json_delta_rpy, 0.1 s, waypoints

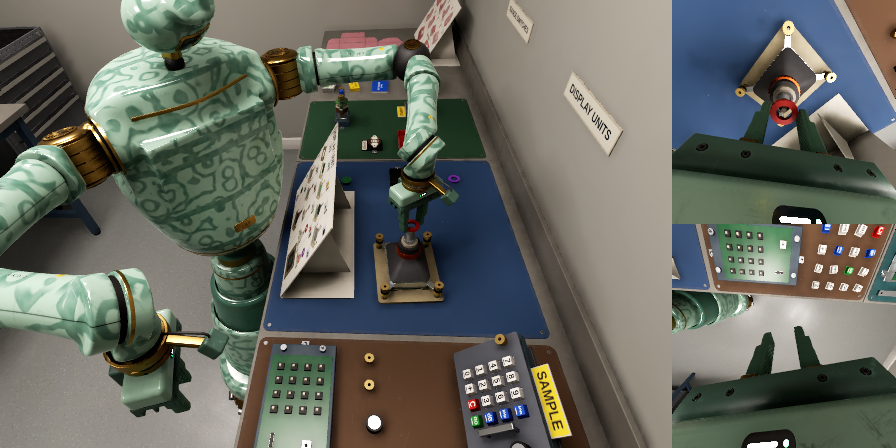R 517 -299 312, 0 0 -100, 88 -47 0, 30. L 455 276 191, 0 0 -100, -21 -98 0, 37. Base. Camera 837 -256 848, -55 44 -71, 66 75 -5

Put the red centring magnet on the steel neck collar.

{"right": {"position": {"x": 0.5, "y": 0.2, "z": -0.1}}, "left": {"position": {"x": 0.3, "y": -0.4, "z": -18.8}, "rotation": {"roll": 0.0, "pitch": -0.1, "yaw": 0.0}, "grip": 0.28}}
